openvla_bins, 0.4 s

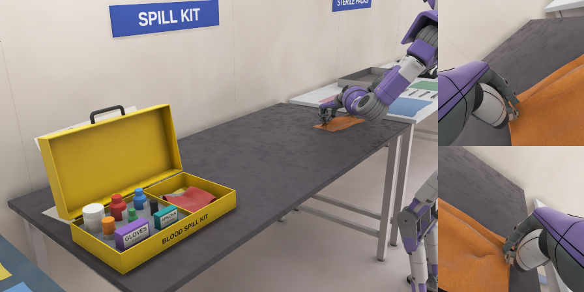R 697 -167 2166, -9 87 49, -62 -43 66, 0, tips 16 47 121, 24 57 125, 4 55 124, -10 43 56. L 531 -119 2051, -8 87 49, 62 43 -66, 0, tips 16 -43 122, 23 -57 125, 6 -55 124, -10 -43 56. Base. Camera 649, -4 -94 -35

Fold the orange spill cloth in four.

128 131 130 133 126 132 0 128 128 128 128 128 128 128 128 128 128 128 128 129 131 129 135 127 132 0 128 128 128 128 128 128 128 128 128 128 128 128 128 128 128
